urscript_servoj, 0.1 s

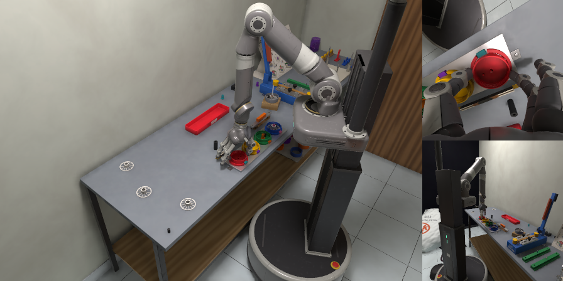R joints -2 43 -1 137 -49 -2 22, 397 13 848, 2 2 -100, 87 50 3, 75, tips 0 -53 176, 30 95 176, 0 46 178, -30 94 176. Torso joints 876. Base. Camera 299 1282 1949, 14 -77 -62, -98 -18 0
servoj([-0.0331, 0.7520, -0.0102, 2.3927, -0.8575, -0.0391, 0.3816])
rq_move(129)
set_thumb([0.000, -0.053, 0.176])
set_index([0.030, 0.095, 0.176])
set_middle([0.000, 0.046, 0.178])
set_ring([-0.030, 0.094, 0.176])
set_torso([0.876])
set_base([0.000, 0.000, 0.0000])

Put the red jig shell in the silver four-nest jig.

servoj([-0.0337, 0.7518, -0.0101, 2.3927, -0.8575, -0.0380, 0.3816])
rq_move(126)
set_thumb([0.000, -0.055, 0.176])
set_middle([0.000, 0.047, 0.178])
